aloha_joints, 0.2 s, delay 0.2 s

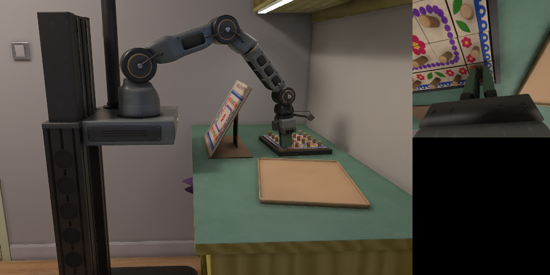R joints -14 62 77 -1 34 8, 602 133 45, 11 1 -99, 12 -99 0, 11. Torso joints 587. Base. Camera 238 -1207 406, 4 97 -24, 100 -4 0
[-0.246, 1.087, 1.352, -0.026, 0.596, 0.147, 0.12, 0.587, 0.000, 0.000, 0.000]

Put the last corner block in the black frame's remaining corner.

[-0.245, 1.090, 1.353, -0.028, 0.592, 0.148, 0.44, 0.587, 0.000, 0.000, 0.000]
